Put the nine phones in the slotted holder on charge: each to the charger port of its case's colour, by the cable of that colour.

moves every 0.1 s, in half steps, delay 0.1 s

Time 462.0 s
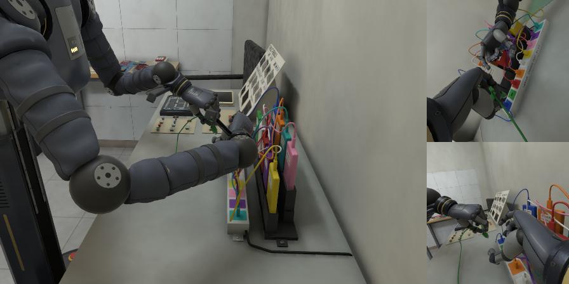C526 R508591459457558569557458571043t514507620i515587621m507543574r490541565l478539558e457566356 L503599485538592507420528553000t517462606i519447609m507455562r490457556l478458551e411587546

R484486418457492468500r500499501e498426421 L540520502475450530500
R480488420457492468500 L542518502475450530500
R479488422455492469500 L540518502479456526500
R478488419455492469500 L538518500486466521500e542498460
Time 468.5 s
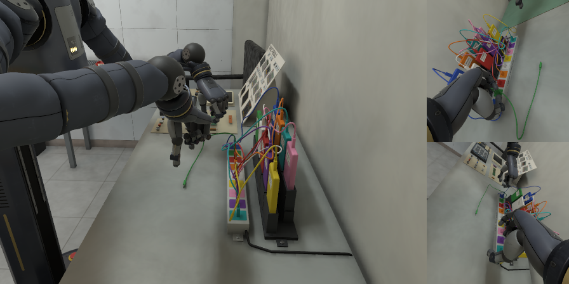C526 R485583410500600500533500594044t515506620i515587621m507543574r490540566l479539559e435528321 L498596487502600495450505587005t517468607i518438608m507457574r490460566l479461559e427577555

L480496478500568496500
L480498476500568496500
L480498474498566496500
L480500474498566496500
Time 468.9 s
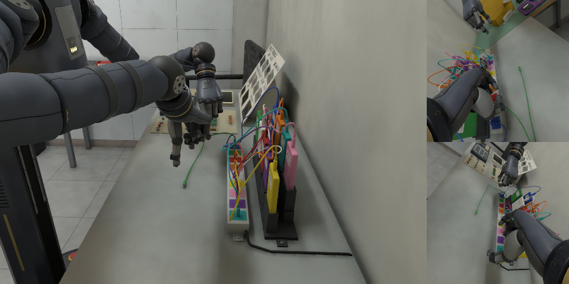C526 R485583410500600500533500594044t515506620i515587621m507543574r490540566l479539559e435528321 L493596482503600494498506600005t517468607i518438608m507457574r490460566l479461559e436573553

L480500474499566494500
L483502472497566494500
L483502470497566494500
L483504468495566493500
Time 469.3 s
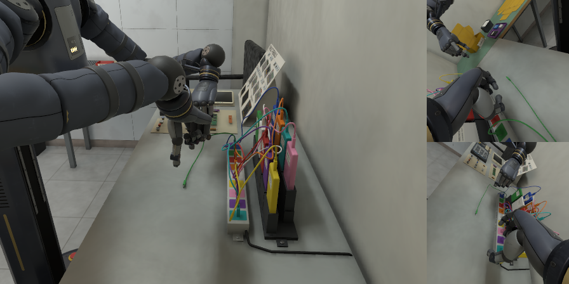C526 R485583410500600500533500594044t515506620i515587621m507543574r490540566l479539559e435528321 L489596476504599490545507589005t517468607i518438608m507457574r490460566l479461559e445571547

L481504466495566491500
L481506464493566491500e543480466
L482508460493564491500e549468475
L484514458491564491500e547466470
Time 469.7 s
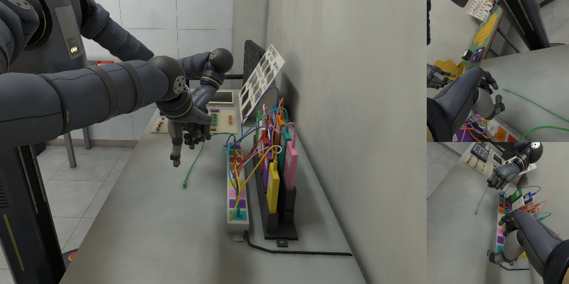C526 R485583410500600500533500594044t515506620i515587621m507543574r490540566l479539559e435528321 L485597469504599484582506557005t517468607i518438608m507457574r490460566l479461559e454567540

L485518452487564491500e546466464
L485526444485562490500e537478451
L488536439483558490500e531486445
L490548441483546492500e523492448
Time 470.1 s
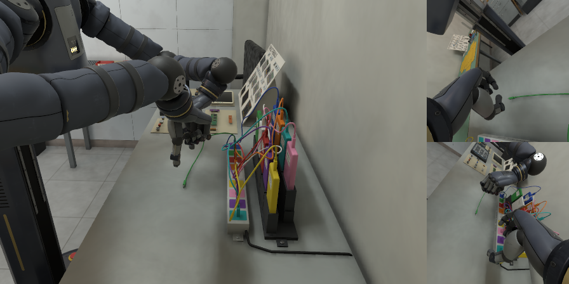C526 R485583410500600500533500594044t515506620i515587621m507543574r490540566l479539559e435528321 L482602457501597474599503514005t517468607i518438608m507457574r490460566l479461559e462562530

L493554451484532494500e512502455
L495552467490518497500
L498544482
L499530490500500500500
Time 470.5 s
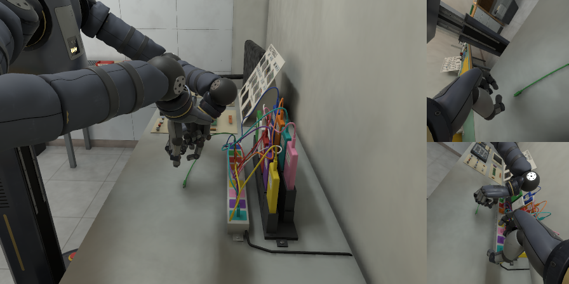C526 R485583410500600500533500594044t515506620i515587621m507543574r490540566l479539559e435528321 L480612448497594466600500493005t517468607i518438608m507457574r490460566l479461559e463563522

L498518496
L500508498
hold
hold
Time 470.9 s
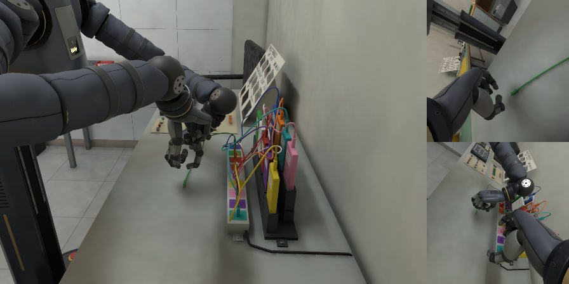C526 R485583410500600500533500594044t515506620i515587621m507543574r490540566l479539559e435528321 L480616447497594466600500493005t517468607i518438608m507457574r490460566l479461559e463564521

hold
L500514500
L500530500500502500500
L500546500500504500500
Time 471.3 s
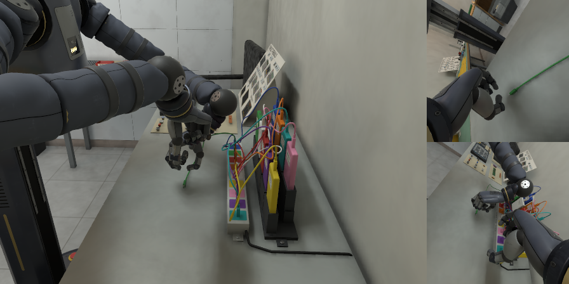C526 R485583410500600500533500594044t515506620i515587621m507543574r490540566l479539559e435528321 L480619447497594466600500493005t517468607i518438608m507457574r490460566l479461559e462565520

L500554502
L498548502
L500536500
L500526500
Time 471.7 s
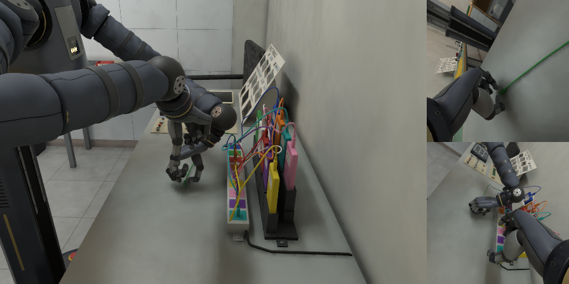C526 R485583410500600500533500594044t515506620i515587621m507543574r490540566l479539559e435528321 L480629447497594466600500491005t517468607i518438608m507457574r490460566l479461559e460567518

L500516500
L500508500
hold
hold
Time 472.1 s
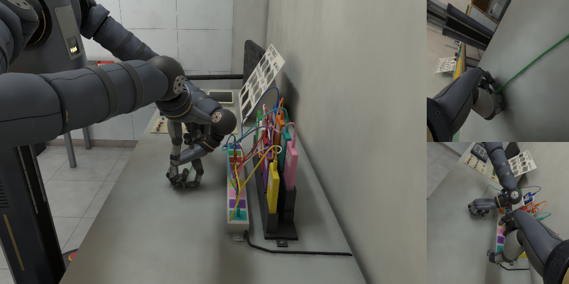C526 R485583410500600500533500594044t515506620i515587621m507543574r490540566l479539559e435528321 L480631447497594466600500492005t517467606i518438607m507457574r490460566l479461559e460568517

Rt500502497i500496494 Lt500497500i500503501
Rt501510489i501488487 Lt500496500i500504501
Rt501512487i501489488 Li500504501
Rt501510490i501490493 Li500504501
Rt501508496i501494499 Lt500498500i500504501
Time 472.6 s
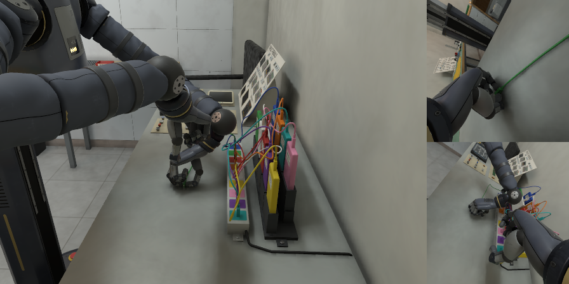C526 R485583410500600500533500594027t516517609i516575608m507543574r490540566l479539559e435528321 L480631447497594466600500491000t517464606i518442607m507457574r490460566l479461559e460568517

Rt500500499i501495499 Li500504501
Rt500505498i501491497m500500498r500501498l500500499 Lt500500499i500502499
Rt500502500i500499500m499500500r500501500l500500501 Lt501493495i501508495m500500498r500499498l500500499
Rr500500501l500500501 Lt502486491i503513491m500500497r500500497l500500497
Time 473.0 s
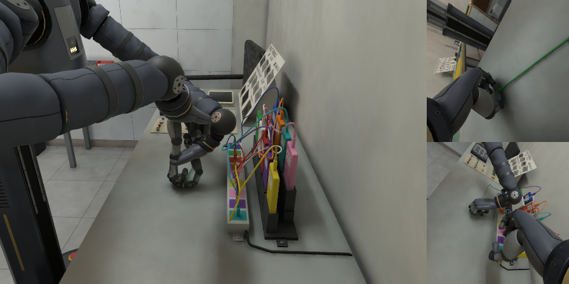C526 R485583410500600500533500594017t516522606i518566606m507543573r490540565l479539559e435528321 L480631447497594466600500492000t517463606i519444607m507457574r490460566l479461559e460568517

Rt500501501 Lt502484490i503515491m500500497r500500497
L502500500i503516491m500500497r500500497l501500497
L502494500m500500497r500500497
L502486502t503483490i503516490m500500497r500500497l501499498
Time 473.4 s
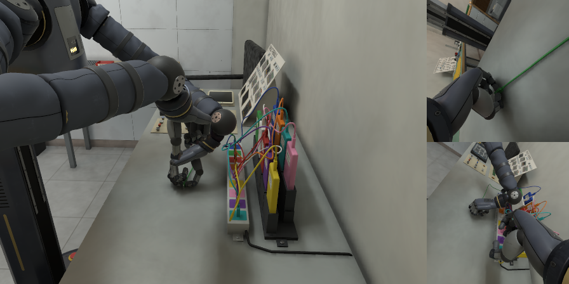C526 R485583410500600500533500594017t517524607i517569607m506543574r490540566l478539560e435528321 L480630447497594466600500492000t517463606i519445607m507457570r490460562l479460555e460568517

L502476502t502485491i502514491m500500497r500500497l500500498
L500468500t502489494i502510494m500500497l500500498
L498462500500492500500t501493496i501507496m500500497r500499497l500500498
L498458500502482502500m500500497l500499498
